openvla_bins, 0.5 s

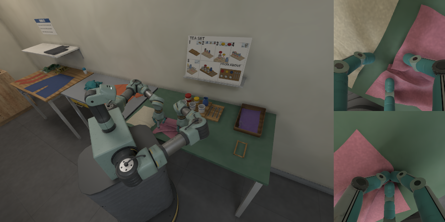R 133 157 1127, 18 77 61, -22 64 -74, 4, tips 0 -7 147, 6 6 148, -13 8 145. L -62 104 1222, 0 70 72, 90 -32 31, 53, tips 0 34 145, 31 -18 146, -30 -16 146. Base. Camera 892, -13 -74 -66

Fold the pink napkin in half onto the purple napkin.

126 123 124 128 128 128 0 128 128 128 128 128 128 128 128 128 126 127 129 128 128 128 140 128 137 128 131 126 127 121 123 127 128 128 128
